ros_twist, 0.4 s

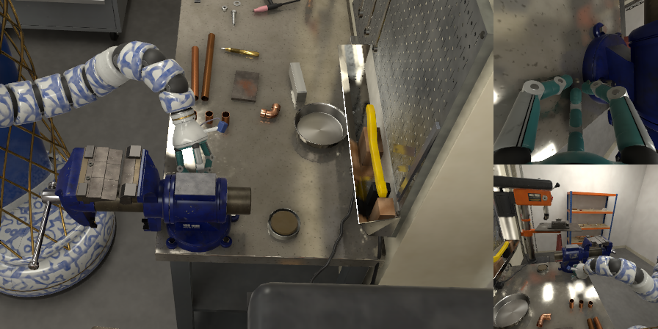R 702 232 23, 68 -24 -70, 4 -93 35, 15, tips 0 -14 147, 4 16 145, -13 7 147. Camera 1354 -346 1286, -39 44 -81, 70 71 5

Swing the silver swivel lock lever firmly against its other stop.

twist: {linear: {x: -0.026, y: -0.027, z: -0.001}, angular: {x: 0.00, y: 0.00, z: 0.00}}
gripper: {position: 0.042}
thumb: {thumb_x: 0.000, thumb_y: 0.000, thumb_z: 0.000}
index: {index_x: 0.005, index_y: 0.004, index_z: -0.001}
middle: {middle_x: 0.000, middle_y: 0.000, middle_z: 0.000}
